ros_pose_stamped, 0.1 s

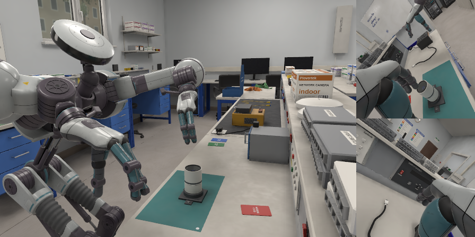R 585 -483 193, 28 -16 -95, 91 -28 31, 119, tips 21 -14 152, 30 130 154, 6 130 154. L 609 -28 178, 21 -9 -97, -28 95 -15, 75, tips 22 -10 153, 33 -105 155, 9 -106 154. Base. Camera 877 -919 458, -32 92 -22, 94 33 -2
right_pose: {position: {x: 0.5851, y: -0.4835, z: 0.1935}, orientation: {x: 0.796, y: 0.583, z: 0.067, w: 0.147}}
right_gripper: {position: 0.1190}
right_thumb: {thumb_x: 0.0214, thumb_y: -0.0136, thumb_z: 0.1519}
right_index: {index_x: 0.0299, index_y: 0.1296, index_z: 0.1536}
right_middle: {middle_x: 0.0058, middle_y: 0.1303, middle_z: 0.1545}
left_pose: {position: {x: 0.6090, y: -0.0280, z: 0.1778}, orientation: {x: -0.149, y: 0.982, z: -0.060, w: 0.100}}
left_gripper: {position: 0.0749}
left_thumb: {thumb_x: 0.0218, thumb_y: -0.0102, thumb_z: 0.1534}
left_index: {index_x: 0.0332, index_y: -0.1055, index_z: 0.1550}
left_middle: {middle_x: 0.0091, middle_y: -0.1055, middle_z: 0.1542}
base: {forward: 0.0000, left: 0.0000, turn_left: 0.000}

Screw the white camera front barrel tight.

right_pose: {position: {x: 0.5852, y: -0.4835, z: 0.1936}, orientation: {x: 0.796, y: 0.583, z: 0.065, w: 0.147}}
right_thumb: {thumb_x: 0.0212, thumb_y: -0.0135, thumb_z: 0.1519}
right_index: {index_x: 0.0300, index_y: 0.1295, index_z: 0.1536}
right_middle: {middle_x: 0.0057, middle_y: 0.1302, middle_z: 0.1545}
left_pose: {position: {x: 0.5983, y: -0.0006, z: 0.1859}, orientation: {x: -0.245, y: 0.958, z: -0.089, w: 0.118}}
left_gripper: {position: 0.0754}
left_thumb: {thumb_x: 0.0220, thumb_y: -0.0099, thumb_z: 0.1535}
left_index: {index_x: 0.0333, index_y: -0.1059, index_z: 0.1545}
left_middle: {middle_x: 0.0091, middle_y: -0.1054, middle_z: 0.1543}
base: {forward: 0.0000, left: -0.0001, turn_left: 0.000}
